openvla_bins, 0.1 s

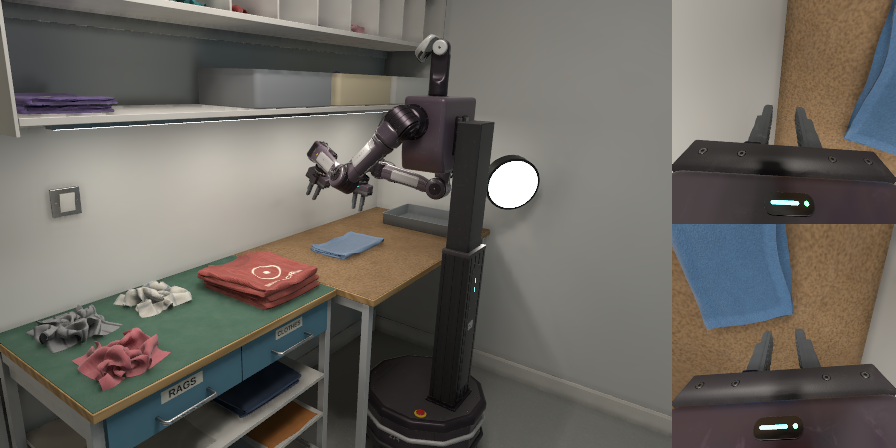R 100 -78 2341, -14 93 35, -79 -32 52, 29. L -111 -132 2255, -36 77 53, 72 59 -37, 29. Base. Camera 1517, 3 -96 -28

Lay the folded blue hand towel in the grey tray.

128 128 128 128 128 128 66 124 139 123 118 127 122 66 128 128 128
